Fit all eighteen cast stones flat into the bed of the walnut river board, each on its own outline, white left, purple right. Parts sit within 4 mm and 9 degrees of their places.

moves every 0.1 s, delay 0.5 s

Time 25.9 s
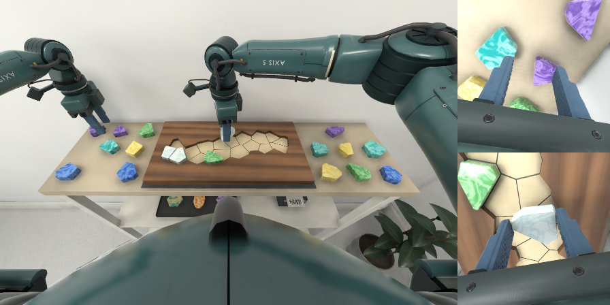C550 R491590343501600500465500594051e558529312 L397594356501600500477500597047e380538282 E500550

R472504497501473500500 L487503506
R486503499501486500500 L494503503501498501500
L498502501
R499500500
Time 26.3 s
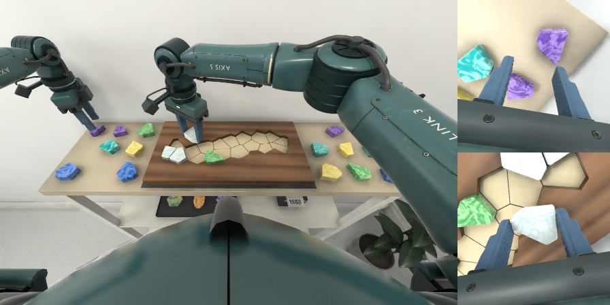C550 R467591341500600500410500543051e535532309 L386594360501600500468501595047e382538285 E500550

hold
hold
R500503500500499500500 L500504500
R499506499 L500508500
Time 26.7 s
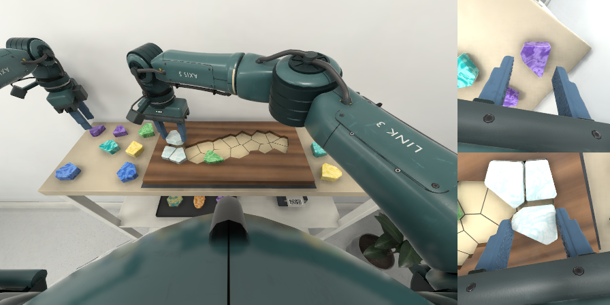C550 R459592340500600501402500517051e525534306 L382596362500600500465500594047e383539286 E500550

R499510499 L500512499
R500511500 L500513499499501499500
R500511501 L499512500
R500509501 L500510501500500500500
R500507500 L500508500
